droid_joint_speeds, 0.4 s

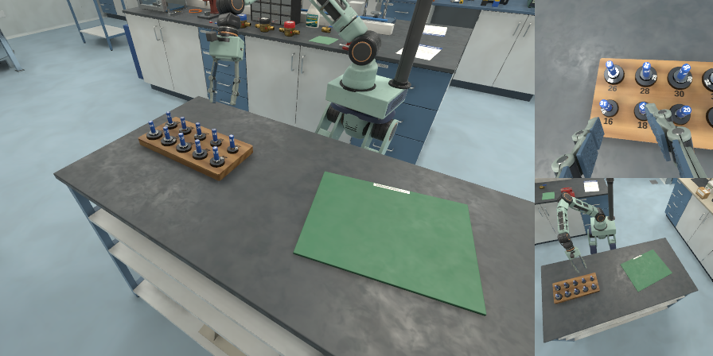R joints 76 47 72 91 -30 51 -33, 593 -203 195, 43 22 -87, 47 -89 0, 56. Torso joints 335. Base. Camera 1169 498 617, -57 -50 -65, -66 75 -1

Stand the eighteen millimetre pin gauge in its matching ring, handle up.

[0.04, -0.32, 0.03, 0.12, 0.07, 0.32, 0.11, 0.44, 0.000, 0.000, 0.000, 0.000]
